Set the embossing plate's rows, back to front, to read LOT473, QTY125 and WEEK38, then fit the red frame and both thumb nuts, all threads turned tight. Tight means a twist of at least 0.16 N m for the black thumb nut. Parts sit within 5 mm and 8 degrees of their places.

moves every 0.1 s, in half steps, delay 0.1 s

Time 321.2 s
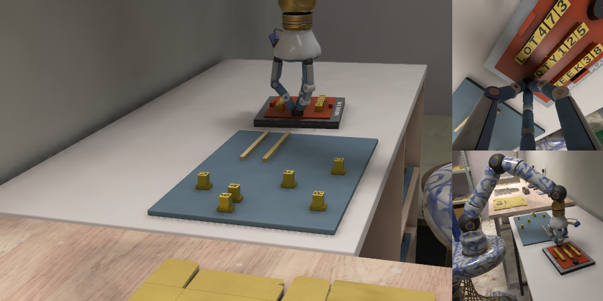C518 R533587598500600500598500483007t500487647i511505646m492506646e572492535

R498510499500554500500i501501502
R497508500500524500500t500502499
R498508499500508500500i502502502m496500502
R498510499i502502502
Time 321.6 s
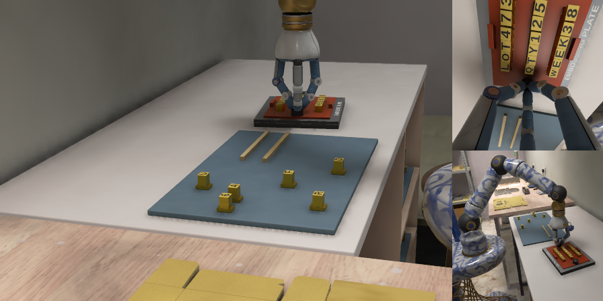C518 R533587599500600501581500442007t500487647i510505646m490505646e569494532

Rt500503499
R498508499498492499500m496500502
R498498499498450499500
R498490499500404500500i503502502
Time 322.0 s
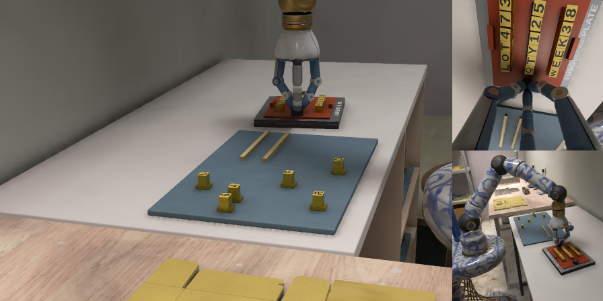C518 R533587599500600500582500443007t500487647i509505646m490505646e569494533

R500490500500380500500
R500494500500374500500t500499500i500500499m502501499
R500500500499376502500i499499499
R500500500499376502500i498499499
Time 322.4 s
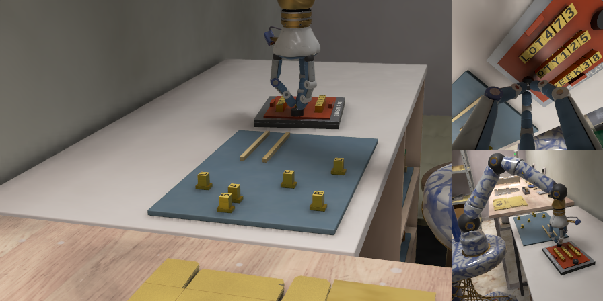C518 R533586598500600500599499515009t500490646i512507648m487505648e574491536

R500500500500376500500
R500500500500374500500m501500500
R500500500500376500500
R500500500500376500500
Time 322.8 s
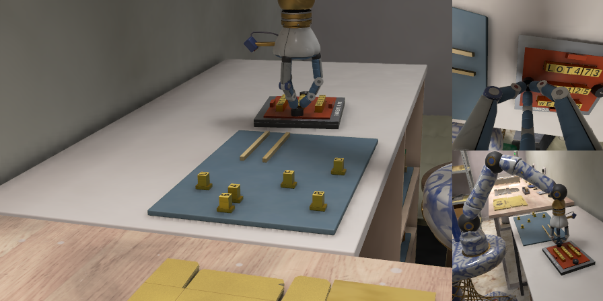C518 R533586598500600500550500587008t500489646i510506647m489506647e579489541

R500502500500374500500
R500500500500374500500
R500500500500376500500
R500500500500376500500
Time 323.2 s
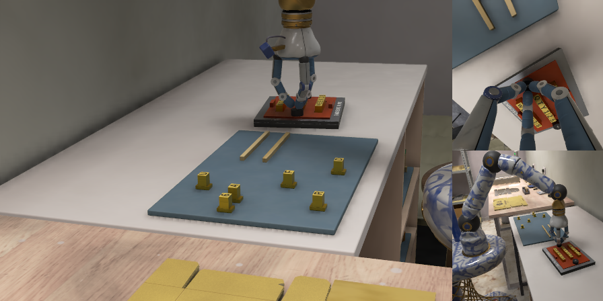C518 R533586599500600501463499593007t500489646i510506647m490506647e583487545

R500502500500374500500
R500500500500376500500
R500500500500376500500
R500500500500376500500
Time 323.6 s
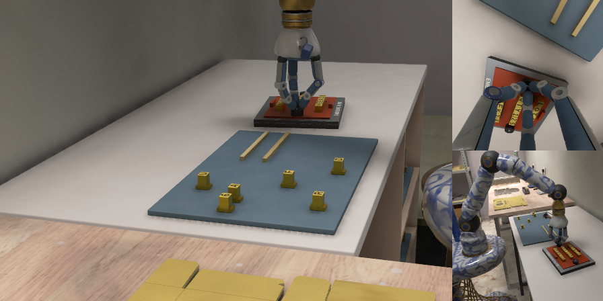C518 R533587598500600500405500530007t500489646i510506647m490506647e586487548

R500500500500374500500
R500500500500376500500
R500502500500376500500
R500502500501376498500e508502512
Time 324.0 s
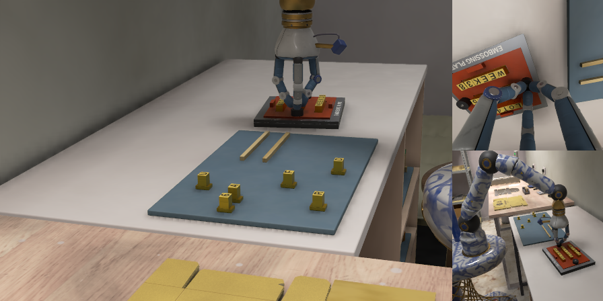C518 R533587598500600500417500445007t500489646i510506647m490506647e589487552

R500500500501374498500
R500500500500376500500
R502500501500374500500
R500502500500376500500
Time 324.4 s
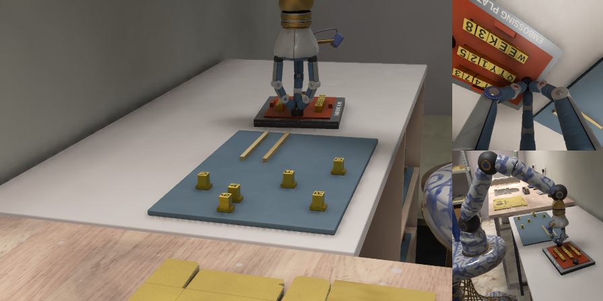C518 R533587598500600500491500400007t500489646i510506647m490506647e591487555

R501500498500376500500
R500500500499384502500
R500500500499424502500
R500500500500470500500
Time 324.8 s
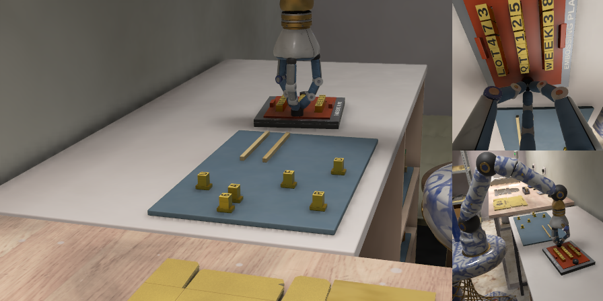C518 R533587598500600500570500429007t500489646i510506647m490506647e594488559

hold
hold
hold
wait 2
R502506501500550500500
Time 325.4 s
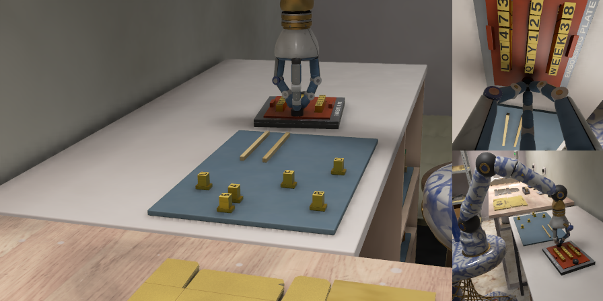C518 R533587599500600500579500439007t500489646i510506647m490506647e595488560

R502514501500598500500
R500512500500620500500
R500510500500624500500
R500510503500624500500
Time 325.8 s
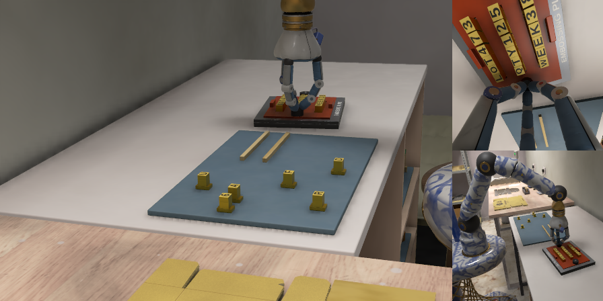C518 R533588598500600500536500407006t500489646i510505646m490505646e593488558

R502510501500624500500
R502510501498622499500i501502500
R502510501498624499500i501502501
R502510501498624499500t500499501i501503501
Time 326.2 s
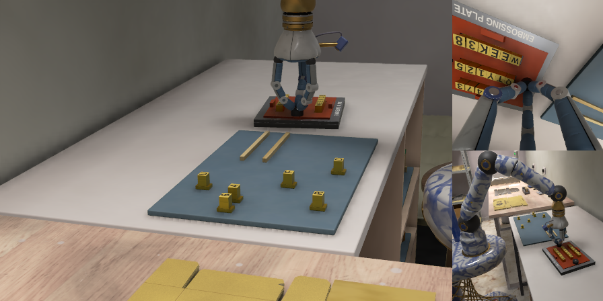C518 R533588599499600500451500413006t500489646i509504646m490506646e590487554

R503510500498624499500
R503510500498622499500i501503501m498498501
R501510498498624499500
R501510498498624499500m496496501
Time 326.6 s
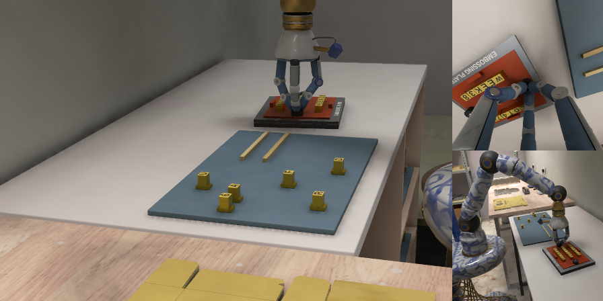C518 R533588599499600500402499481005t500490646i509505646m492508646e587487550

R503510500498624499500t500497502i502503502m496496501
R502510501498624499500m495496501
R502510501498624499500t500496502
R500510500498624499500m496497501
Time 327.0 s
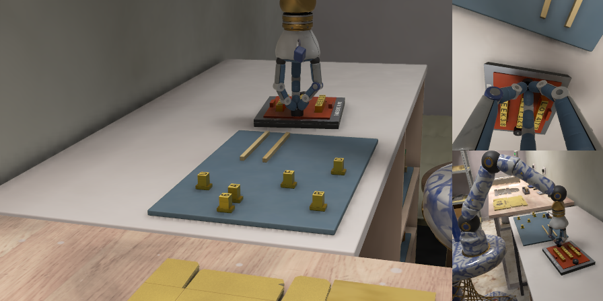C518 R533588599499600500423499563005t500490646i510505646m491506646e584488547

R500510500500624500500t500495502i500506501m497499501
R502510501500624500500i500507502
R502510501500622500500t500501500i501508502m496500502
R502510501498624499500t500502499i500508502
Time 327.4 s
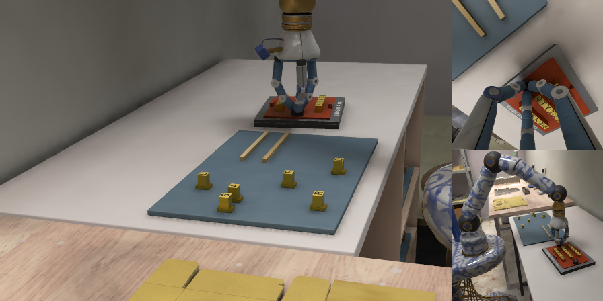C518 R533588598499600500499500600008t500486648i511503646m491505646e580488543

R502510501498624499500i500508503
R503510500498624499500i500509503
R503510500498624499500m495500503
R503510500498624499500i501509503m495500503
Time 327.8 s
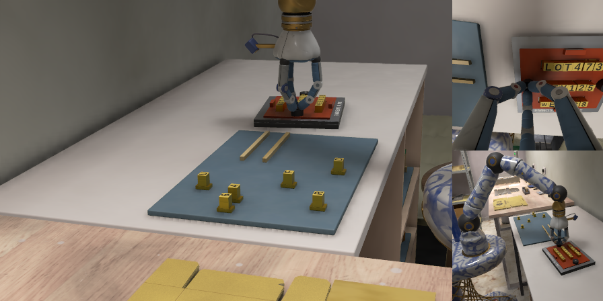C518 R533588599499600500576500565006t500488647i510504646m491505646e576490539

R506510499498624499500i500511503
R504510498498624499500m494500503
R501510498500618500500
R500510497500590500500i503508503m493501503
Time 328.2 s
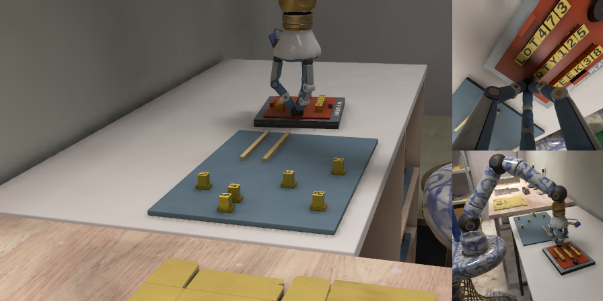C518 R533587599499600500599501483005t500488647i508506646m492505646e572492535

R500512497498556499500i504508502m492501502e479514485
R500512497498526499500i505507502
hold
Ri505507503m491501503
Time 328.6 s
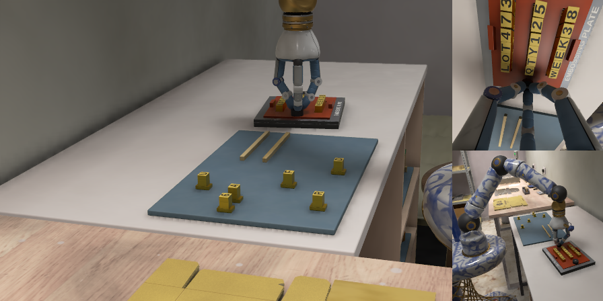C518 R533588599500600500581501442006t500488647i508507646m492506646e568494532

hold
R498508499500492500500t500497500i509508504m488503504
R498498499500456500500t500490499i515511503m482507503
R501488498500416500500t500486499i521513502m477510502
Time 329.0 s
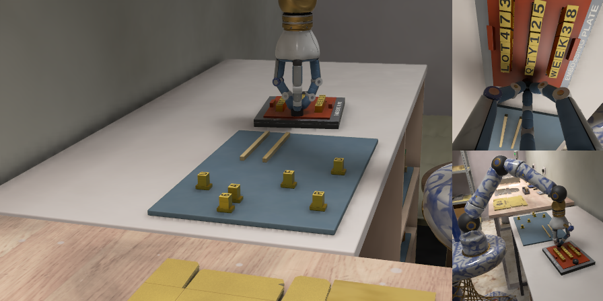C518 R533588599500600501582501443008t500487647i509508646m490505646e568494532

R503488500500392500500t500490500i519510501m484509501
R502494501500388500500i504499499m499503499
R499500502500390500500i497494499m506500499
R500500500500390500500i494494499m507498499
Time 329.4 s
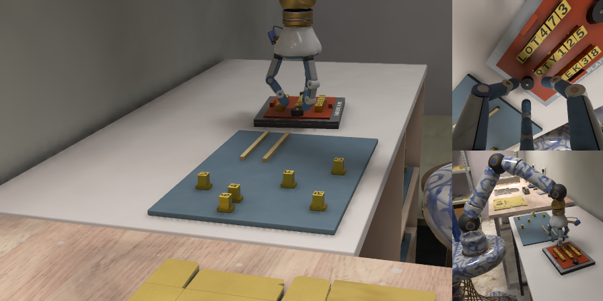C518 R533586599500600500600500507045t500475646i528519648m471514648e573491535

R500500500500390500500i496496499
R500502500500388500500
R500502500500390500500
R500500500500390500500
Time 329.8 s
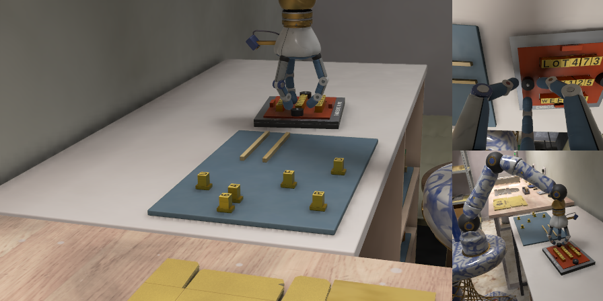C518 R533586599500600500565500576036t500474647i523513647m477513647e577489540

R500500500500392500500
R500502500500398500500
R500502500500434500500
R500500500500474500500
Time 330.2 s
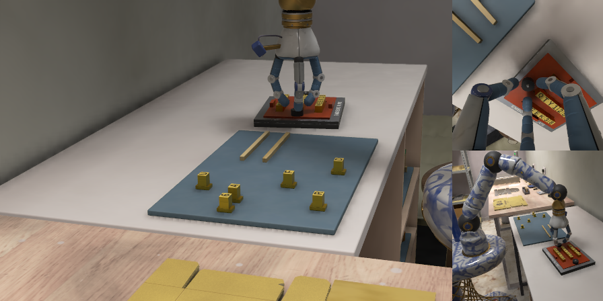C518 R533587599500600500493500600035t500474647i522513647m478513647e581488543

hold
hold
R502512501
R502522501
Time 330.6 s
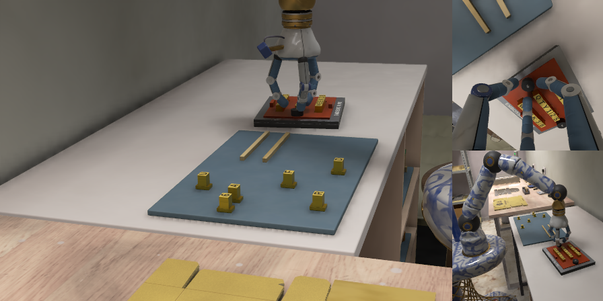C518 R533587599500600500482500598035t500474647i522513647m478513647e581488544

R500522503
R500514500
hold
hold
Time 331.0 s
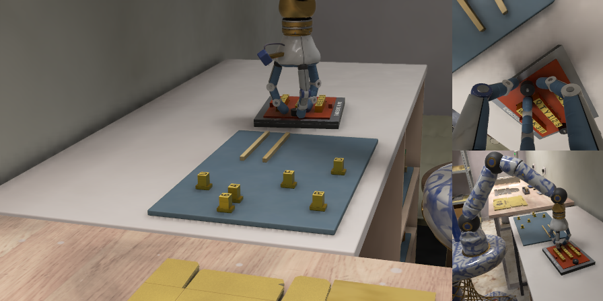C518 R533590599500600500482500598035t500474647i522513647m478512647e580489545

hold
Rt500503500i497499500m503498500
Rt500505500i495498500m505497500
Rt500505500
Rt500505500i495497500m505497500
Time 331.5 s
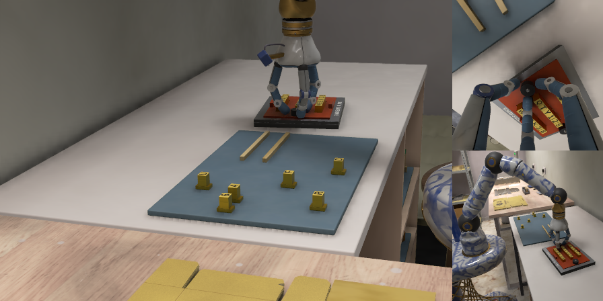C518 R533590599500600500482500598029t500478647i519511647m480511647e580489545

R500502500t500505500i496497500m505497500
Rt500505500i495497500m505497500
Rt500504498i495497497m505497497
Rt500510494i486492492m513493492
Rt500517490i479488486m521488486
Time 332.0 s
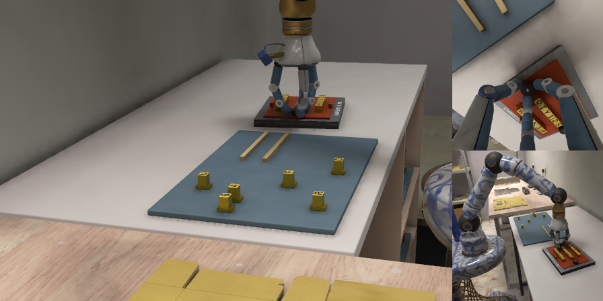C518 R533590599500600500482499598022t500481647i517510647m484509647e580489544

Rt500518491i477487486m522487486
hold
Ri478488487
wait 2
R500498500
R500496500500502500500
R500496500500514500500
R500496500500526500500
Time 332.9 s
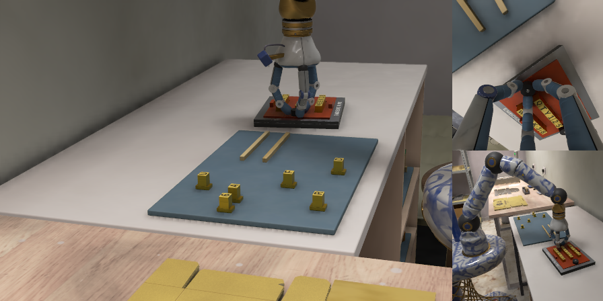C518 R533591599500600500482500598020t500482646i516509646m485509646e580489545

R500496500500534500500
R500498500500536500500
R500498500500536500500t500517491i477490486m519485487
R500496500500534500500
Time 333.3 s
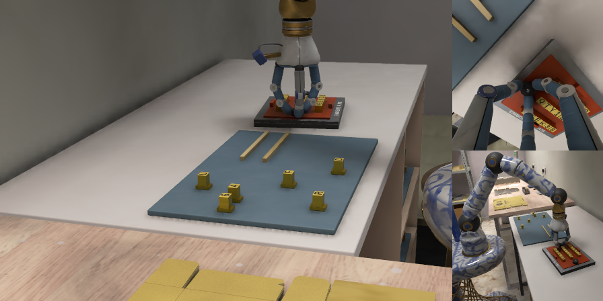C518 R533591599500600500504500600020t500482646i517508646m486510646e579489544

R500498500500534500500
R500498500500536500500i475492486
R500496500500536500500
R500498500500536500500i474493486m517483487
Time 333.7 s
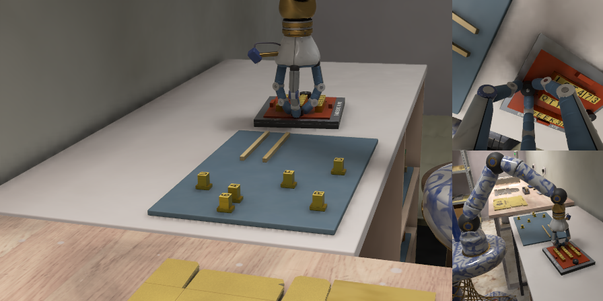C518 R533591599500600500528500596020t500482646i517507646m487511646e578490543

R499498502500534500500i474494486m516482488
R499498502500536500500
R499498502500536500500i473496486m515481488
R499498502500534500500i472497486m514479488
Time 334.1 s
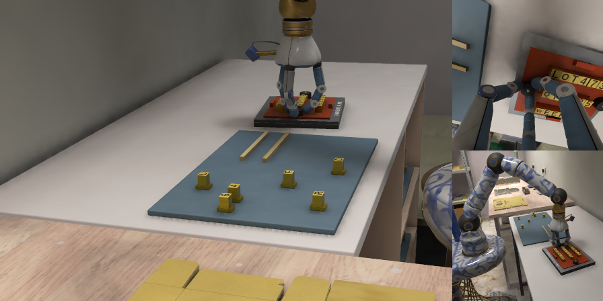C518 R533591599500600500551500586019t500482646i518505646m488512645e577490541

R499498502500522500500
Rt501517491i471500486m512477488
R500500500500496500500m511475488
R500500500500496500500t501517491i470501485m511475487
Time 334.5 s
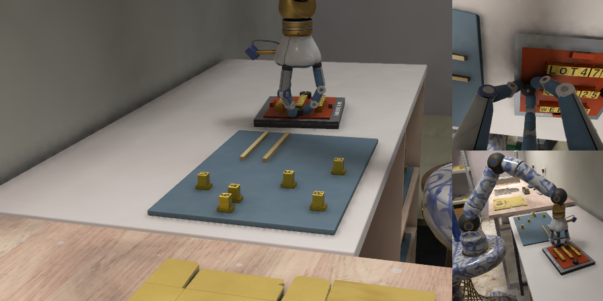C518 R533591599500600500563500578019t500483646i518504646m489513645e576490541

hold
Rt501517492i469502486m510474487
Rt501517491i469503485m510473486
Rt501510495i480499492m509484492
Rt500502499i497500499m502497499
Rt500499500i501500500m500501500
Rt500499500i501501500m498500500
